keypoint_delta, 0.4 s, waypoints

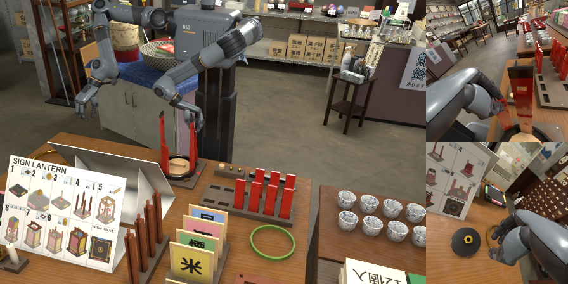R -519 730 1403, 0 100 0, -65 0 -76, 17, tips 17 30 123, 25 64 125, 6 63 125, -13 40 67. L -50 740 1329, 16 93 -34, -96 8 -26, 1, tips 16 -38 124, 24 -55 125, 6 -55 125, -14 -43 56. Base. Camera 938, 2 51 86, 100 -4 0

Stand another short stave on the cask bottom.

R500500500503500503497500497t500500500i500501500m500500500r500500500 L496505494502498499493500497t506470486i499518492m500513492r500500500 B500500500
